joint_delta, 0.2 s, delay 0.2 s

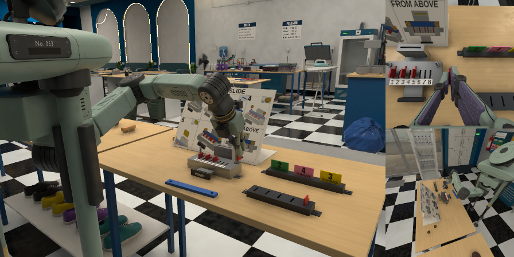R joints 4 109 77 118 101 97 -98, 505 -430 112, 50 -23 -83, -42 -91 1, 3. Torso joints 573. Base. Camera -380 -508 415, 94 24 -26, 24 -97 -3

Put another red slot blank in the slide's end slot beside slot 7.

R400476494548517474545497
